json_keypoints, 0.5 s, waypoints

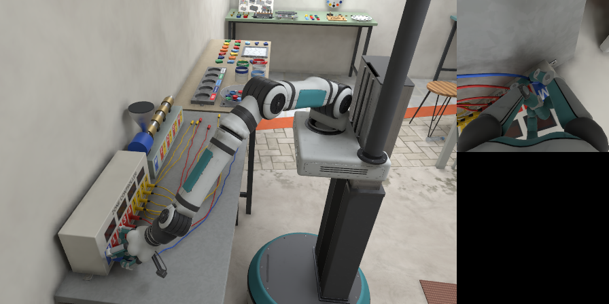R 673 480 49, 70 -1 -71, 71 0 70, 38, tips 0 28 100, 8 -8 146, 16 22 107, -17 21 107, -10 -9 148. Base. Camera 292 1095 872, 9 -82 -56, -99 -11 0
{"arm": {"points": [589.0, 482.0, 134.5, 652.5, 480.5, 28.5, 693.9, 480.3, 69.4], "thumb": [0.0, 28.0, 99.6], "index": [7.9, -8.1, 146.5], "middle": [15.7, 21.6, 107.3], "ring": [-16.7, 20.8, 107.4], "little": [-9.7, -9.5, 147.6]}, "base": [0.0, 0.0, 0.000]}

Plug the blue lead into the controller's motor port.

{"arm": {"points": [608.9, 481.2, 135.0, 673.1, 479.8, 29.4, 714.4, 479.4, 70.8], "thumb": [0.0, 27.8, 100.2], "index": [-6.3, 15.0, 132.3], "middle": [16.0, 21.4, 107.8], "ring": [-16.3, 21.5, 107.9], "little": [3.3, 8.5, 136.6]}, "base": [0.2, 0.0, -0.001]}
